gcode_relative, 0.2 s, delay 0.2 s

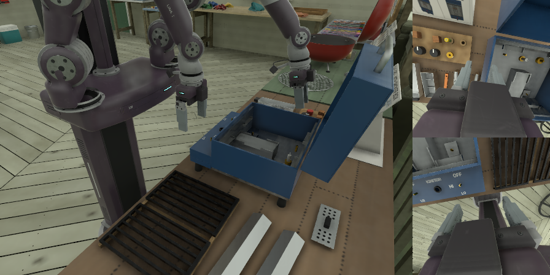R 286 23 207, 0 0 -100, 0 -100 0, 94. L 545 342 202, 27 -1 -96, -2 -100 1, 44. Base. Camera 676 -523 594, -44 70 -56, 85 53 0

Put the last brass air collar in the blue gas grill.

T2 G91 G1 X-4.1 Y35.5 Z-30.2
